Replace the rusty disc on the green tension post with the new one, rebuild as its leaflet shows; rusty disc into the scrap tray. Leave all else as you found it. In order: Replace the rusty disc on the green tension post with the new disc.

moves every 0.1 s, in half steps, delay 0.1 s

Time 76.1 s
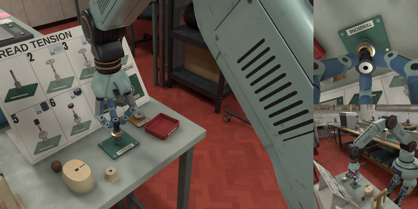C536 R477613384500600500400500503021t500482646i516510646m484509646e516505321

R500498500501390498500
R500498500500390500500
R500498500500388500500
R500498500500390500500
R500498500500390500500
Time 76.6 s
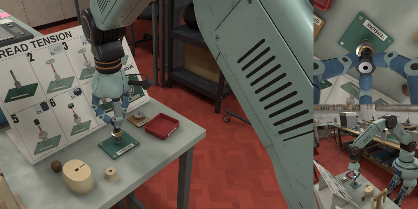C536 R477613384500600500447500415021t500481646i516509646m484509646e516505321

R500498500502390501500
R500498500502396501500t500507497i490494495m511496495
R500498500500438500500t500502499i497498499m504498499
R500498500500478500500t500499500i501501500m499500500
Rt500497500i503501500m497501500
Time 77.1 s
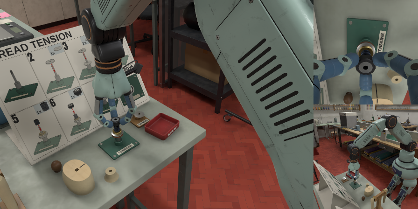C536 R477613384500600500533500406022t500481646i516510646m484510646e516505321

Rt500496500i503502500m496502500
hold
Ri502501500
Rt500498500i502501500m498501500
hold
